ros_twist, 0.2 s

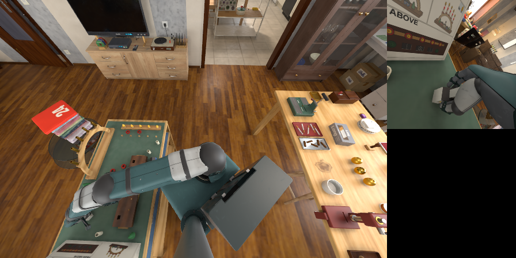R 339 668 809, 14 -5 -99, 21 98 -2, 38, tips 15 20 124, 24 73 125, 6 73 125. Base. Camera -9 131 1711, 38 -31 -87, -63 -77 0

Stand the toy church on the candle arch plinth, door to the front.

twist: {linear: {x: 0.005, y: 0.003, z: 0.002}, angular: {x: 0.28, y: 0.58, z: -0.88}}
gripper: {position: 0.038}
thumb: {thumb_x: 0.000, thumb_y: 0.000, thumb_z: 0.000}
index: {index_x: 0.000, index_y: 0.000, index_z: 0.000}
middle: {middle_x: 0.000, middle_y: 0.000, middle_z: 0.000}
cmd_vel: {linear: {x: 0.000, y: 0.000}, angular: {z: 0.00}}
